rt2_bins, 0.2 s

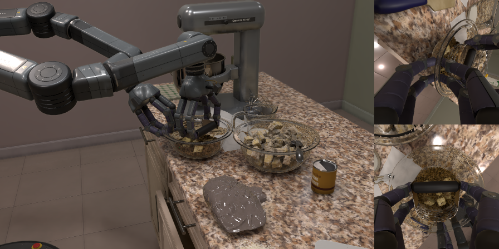R 691 -531 1005, 2 -8 -100, -95 -32 1, 98, tips 22 -60 176, 22 57 176, -22 58 176, -22 -59 176. L 626 -442 986, 41 -52 -75, 46 -59 66, 1, tips 22 12 175, 22 -8 175, -22 -8 175, -22 13 175. Camera 75 -1495 1509, 47 79 -40, 85 -52 -4

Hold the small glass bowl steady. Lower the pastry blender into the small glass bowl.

0 128 131 117 128 128 128 115 128 128 128 128 128 128 128 128 128 128 128 128 128 128 128 128 128 128 255 128 128 128 128 128 128 128 128 128 128 128 128
